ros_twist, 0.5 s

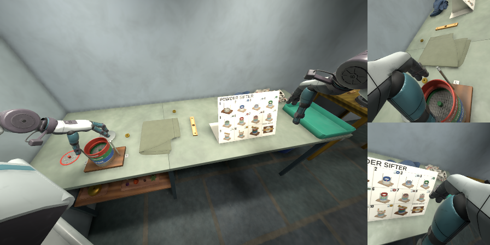R 751 -225 340, 0 0 -100, 100 0 0, 119, tips 21 -14 152, 30 130 154, 6 130 155. L 323 601 168, 0 -2 -100, -97 25 0, 119, tips 22 12 152, 30 -127 155, 6 -128 155. Base. Head 25 45. Camera 177 34 671, 65 30 -70, 42 -91 0

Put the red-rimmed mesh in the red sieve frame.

right_twist: {linear: {x: 0.000, y: 0.000, z: 0.000}, angular: {x: 0.00, y: 0.00, z: 0.00}}
right_gripper: {position: 0.119}
right_thumb: {thumb_x: 0.000, thumb_y: 0.000, thumb_z: 0.000}
right_index: {index_x: 0.000, index_y: 0.000, index_z: 0.000}
right_middle: {middle_x: 0.000, middle_y: 0.000, middle_z: 0.000}
left_twist: {linear: {x: 0.001, y: 0.000, z: 0.004}, angular: {x: 0.00, y: 0.00, z: 0.00}}
left_gripper: {position: 0.119}
left_thumb: {thumb_x: 0.000, thumb_y: 0.003, thumb_z: -0.002}
left_index: {index_x: 0.000, index_y: 0.000, index_z: 0.000}
left_middle: {middle_x: 0.000, middle_y: -0.002, middle_z: 0.000}
cmd_vel: {linear: {x: 0.000, y: 0.000}, angular: {z: 0.000}}
head: {pan: 0.00, tilt: 0.00}
